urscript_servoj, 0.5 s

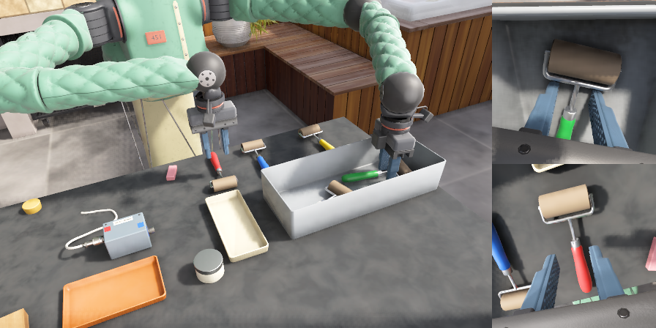R joints 91 38 -91 109 -90 89 -97, 727 -83 881, 0 0 -100, -20 -98 0, 35. L joints 90 36 -95 73 91 -84 106, 961 267 822, 0 0 -100, 94 -35 0, 35. Torso joints 542. Camera 1481 -356 1390, -74 35 -57, 46 88 -7
servoj([1.5945, 0.6625, -1.5895, 1.9091, -1.5681, 1.5532, -1.6936]) # right
rq_move(174) # right
servoj([1.5657, 0.6317, -1.6624, 1.2684, 1.5893, -1.4726, 1.8535]) # left
rq_move(174) # left
set_torso([0.542])

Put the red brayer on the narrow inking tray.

servoj([1.5424, 0.6533, -1.6185, 1.8679, -1.6177, 1.5131, -1.7290]) # right
servoj([1.6237, 0.6363, -1.6529, 1.2782, 1.6202, -1.5277, 1.8565]) # left
